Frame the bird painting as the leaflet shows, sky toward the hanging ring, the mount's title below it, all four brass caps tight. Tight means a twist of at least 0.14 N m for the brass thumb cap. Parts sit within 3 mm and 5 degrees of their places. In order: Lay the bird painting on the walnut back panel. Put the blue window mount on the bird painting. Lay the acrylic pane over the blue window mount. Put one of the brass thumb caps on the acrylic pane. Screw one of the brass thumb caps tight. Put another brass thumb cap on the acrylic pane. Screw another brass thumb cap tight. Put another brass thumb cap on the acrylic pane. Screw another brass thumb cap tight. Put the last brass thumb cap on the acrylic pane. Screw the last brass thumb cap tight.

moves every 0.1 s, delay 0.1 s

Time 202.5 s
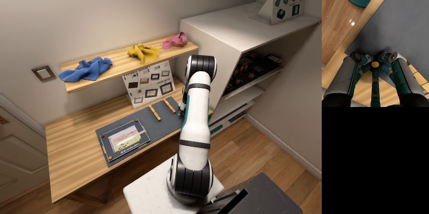C550 R548722415500600500464500593029t500478647i522493647m513518647r487518647l479493646e538577355 E468550

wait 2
R500499499
Rt500502500i498501500m499498500r501498500l501501500
Rt500505500i495502500m497495500r503495500l504502500
Ri495502500
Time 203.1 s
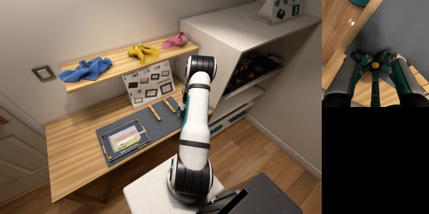C550 R548723415500600500465500593025t500480647i520493647m512517647r488517647l480494646e538577356 E468550

Rt500505500i494502499m497495499r504495499l504501500
Rt500505500i494502499m496495499r504495499l505501500
Rt500500499i499500500m499499500r501499500l505501500
Rt500503498i497501498m498497498r502497498l502501498
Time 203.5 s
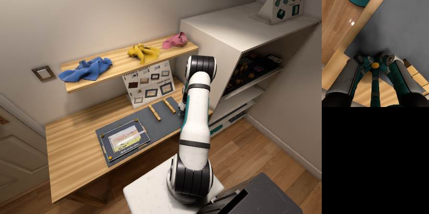C550 R548723415500600500465500593018t500483647i516495647m510514648r490514648l484494648e538577356 E468550

Rt500506496i492503495m495493495r505493495l506502495
Rt500509496i488504493m493490493r507490493l510504493
Rt500507497i491503496m494493495r506492495l508503496
R500498499i492503496
